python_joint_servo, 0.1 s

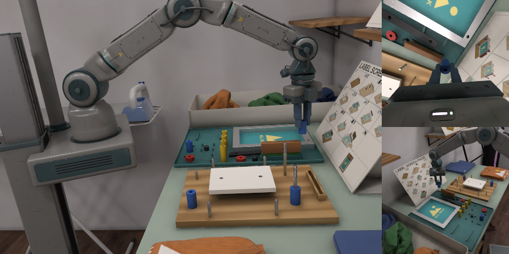R joints 19 54 0 65 0 60 62, 682 -207 921, 1 0 -100, 98 17 1, 22. Torso joints 543. Base. Camera 148 -1045 1256, 20 93 -32, 96 -25 -10
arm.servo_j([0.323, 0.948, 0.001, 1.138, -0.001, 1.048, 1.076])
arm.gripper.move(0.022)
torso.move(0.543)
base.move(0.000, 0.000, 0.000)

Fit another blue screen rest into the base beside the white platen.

arm.servo_j([0.395, 0.850, -0.001, 1.255, 0.002, 1.033, 1.001])
arm.gripper.move(0.000)
